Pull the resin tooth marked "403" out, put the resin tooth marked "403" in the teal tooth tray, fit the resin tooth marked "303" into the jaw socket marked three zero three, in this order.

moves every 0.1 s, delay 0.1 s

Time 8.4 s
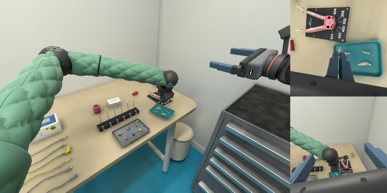C534 R569534366444507583580477556110e694533237 L528621424495588547556542428005e412540371

L494501467502472476500e477522496
L495501473501475478500e480521496
L496500481500481484500e487516497
L498501488500488490500
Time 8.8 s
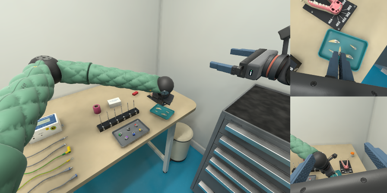C534 R569534366444507583580477556110e694533237 L526622412505587549589519458005e401549369

L499499494500495495500
hold
hold
L499498500500500500500
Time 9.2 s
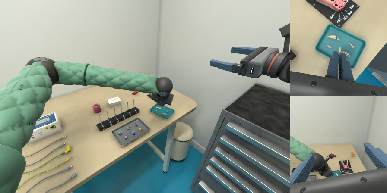C534 R569533366444507583580477556110e694532237 L526621410507586550593513464005e398550368

hold
hold
hold
L499498499
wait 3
L501503508499492498500
L504508516498483497500
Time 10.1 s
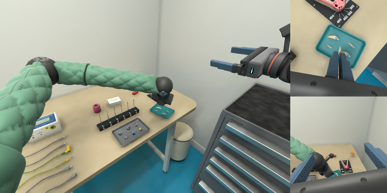C534 R569533366445507583580477556110e694532237 L526620410507586550593513465005e398550368

L507516523497475496500
R499499499 L508521526497470495500e535521510
L506523523499467495500e537521509
L504521517501468496500e536521508
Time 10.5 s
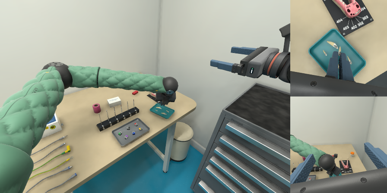C534 R569533366445507583580478556110e694532237 L529628420494589546600506503005e408556371

L503518510502470496500e532519506
L501516505502474497500e526519504
L500509502502484498500
R498499499 L499508500501493499500
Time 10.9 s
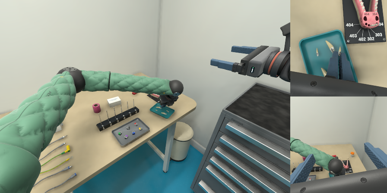C534 R569533366445507583580477555110e693532236 L530636424480588542590500543005e419563374

L498504500
L498501500500500500510
hold
hold
